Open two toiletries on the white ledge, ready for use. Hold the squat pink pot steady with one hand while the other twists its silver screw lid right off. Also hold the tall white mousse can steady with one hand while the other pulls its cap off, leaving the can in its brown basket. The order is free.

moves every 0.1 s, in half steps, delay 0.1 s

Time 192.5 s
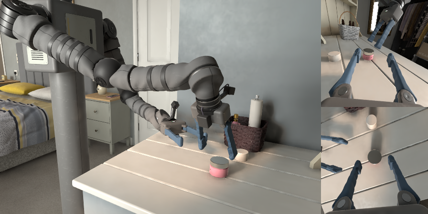C513 R544575415527591530574500433087e457519441 L529576440543500410410500457087e457563568

R520552517
R520556517499500497488
R517548515
R510534511
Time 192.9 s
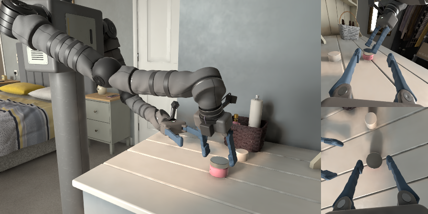C513 R547584417527591530575500433075e456518438 L529576440543500410410500457087e457563568

hold
hold
R502502501
R502500501500500500478
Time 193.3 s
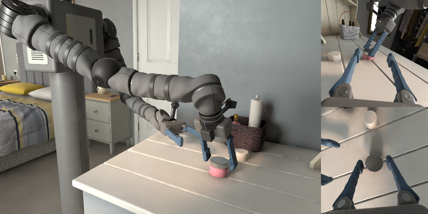C513 R547586418528591530574500433075e456519438 L529576440543500410410500457087e457563568

hold
hold
hold
hold
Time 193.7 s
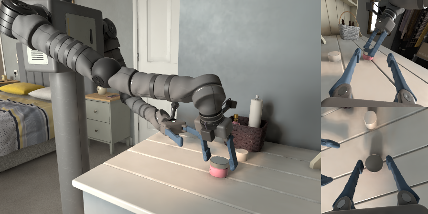C513 R547586418528591530574500433074e456518438 L529576440543500410410500457087e457563568

hold
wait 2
R497488501500498500500
R493474503500496500500 L501500498
R484452507500492500500 L503500492
